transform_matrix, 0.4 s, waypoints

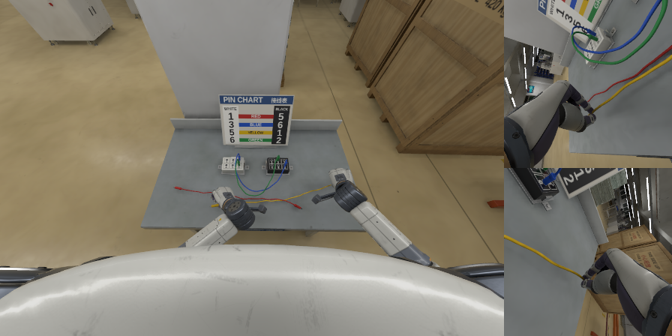R 454 -372 86, 16 -45 -88, 99 9 13, 0, tips 13 40 126, 17 54 126, 6 44 68, -10 41 60, -22 40 55. L 368 132 70, -3 46 -89, -98 -20 -7, 0, tips 15 -36 124, 17 -51 126, 7 -44 68, -10 -41 60, -22 -41 54. Base. Head 0 58. Camera 118 0 750, 53 0 -85, 0 -100 0
right matrix: -0.025 0.987 0.156 0.454 0.891 0.093 -0.445 -0.372 -0.454 0.128 -0.882 0.086; gripper: 0.000; thumb: 0.013 0.040 0.126; index: 0.017 0.054 0.126; middle: 0.006 0.044 0.068; ring: -0.010 0.041 0.060; little: -0.022 0.040 0.055
left matrix: 0.212 -0.977 -0.032 0.368 -0.865 -0.203 0.459 0.132 -0.455 -0.069 -0.888 0.070; gripper: 0.000; thumb: 0.015 -0.036 0.124; index: 0.017 -0.051 0.126; middle: 0.007 -0.044 0.068; ring: -0.010 -0.041 0.060; little: -0.022 -0.041 0.054
base: 0.000 0.000 0.000
head: 0.001 1.011

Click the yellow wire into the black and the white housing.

right matrix: 0.005 0.991 0.131 0.519 0.983 0.019 -0.180 -0.326 -0.181 0.130 -0.975 0.145; thumb: 0.016 0.049 0.123; index: 0.018 0.044 0.123; middle: 0.007 0.044 0.068; little: -0.021 0.040 0.054
left matrix: 0.204 -0.979 0.011 0.458 -0.960 -0.198 0.199 0.127 -0.193 -0.052 -0.980 0.112; thumb: 0.015 -0.039 0.123; index: 0.018 -0.046 0.124; middle: 0.007 -0.044 0.067; ring: -0.010 -0.042 0.060; little: -0.021 -0.040 0.053
head: -0.002 1.010
